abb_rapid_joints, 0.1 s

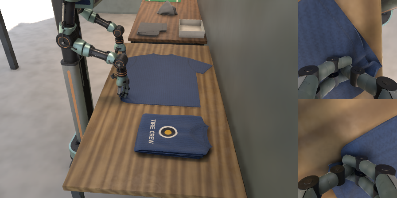R joints -23 -4 97 -4 -74 -70, 272 -214 18, 1 0 -100, 35 94 1, 0, tips 0 2 140, 12 1 143, -12 0 143. L joints -43 -1 107 -1 -63 -8, 143 233 17, 0 0 -100, -99 13 0, 0, tips 0 -1 139, 12 -1 143, -12 -1 143. Torso joints 945. Base. Camera 628 -1482 924, -13 81 -58, 99 16 0
T_ROB_R: MoveAbsJ [-22.6,-4.2,96.6,-3.9,-73.7,-69.9], vmax, fine, tool0;
T_ROB_R: g_MoveTo 0.0;
T_ROB_R: Set_thumb [0.0,1.6,139.6];
T_ROB_R: Set_index [11.5,0.9,143.1];
T_ROB_R: Set_middle [-11.5,-0.5,142.7];
T_ROB_L: MoveAbsJ [-43.1,-1.1,106.6,-1.1,-63.2,-7.7], vmax, fine, tool0;
T_ROB_L: g_MoveTo 0.0;
T_ROB_L: Set_thumb [0.0,-1.3,139.3];
T_ROB_L: Set_index [11.5,-1.3,142.6];
T_ROB_L: Set_middle [-11.5,-1.0,142.6];
Set_torso [944.6];
Set_base [0.0,0.0,0.0];

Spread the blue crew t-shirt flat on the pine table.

T_ROB_R: MoveAbsJ [-23.4,-4.2,98.8,-3.8,-75.6,-70.1], vmax, fine, tool0;
T_ROB_R: Set_thumb [0.0,18.5,128.4];
T_ROB_R: Set_index [11.5,-13.9,135.3];
T_ROB_R: Set_middle [-11.5,-13.7,135.4];
T_ROB_L: MoveAbsJ [-44.3,-1.3,108.6,-1.1,-64.5,-8.3], vmax, fine, tool0;
T_ROB_L: Set_thumb [0.0,-16.9,129.4];
T_ROB_L: Set_index [11.5,12.3,135.1];
T_ROB_L: Set_middle [-11.5,12.3,135.1];
Set_base [-0.1,0.1,0.0];
